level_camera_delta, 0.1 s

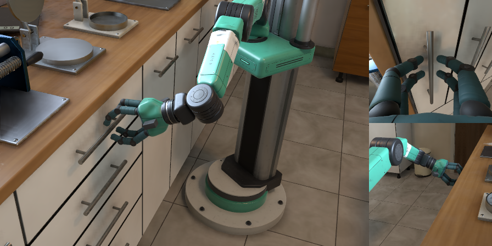R -145 625 923, -88 43 19, 41 90 -14, 25, tips 18 -21 147, 18 20 147, -18 20 147, -18 -21 147. Camera 1433, 3 55 84, 100 -5 0

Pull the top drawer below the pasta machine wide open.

R486507503500500500501t500500500i500500500m500500500r500500500
